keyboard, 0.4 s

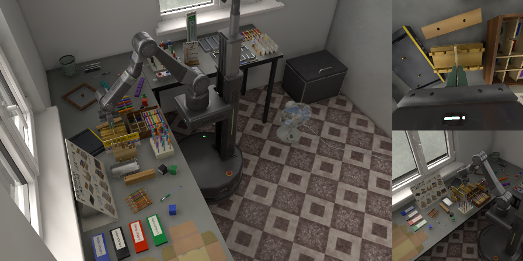R -510 1426 1410, 0 100 0, 93 0 37, 3. Base. Camera 1514, -1 72 69, 100 2 0

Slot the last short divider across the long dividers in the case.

> d17 r27 w16 q12 x3
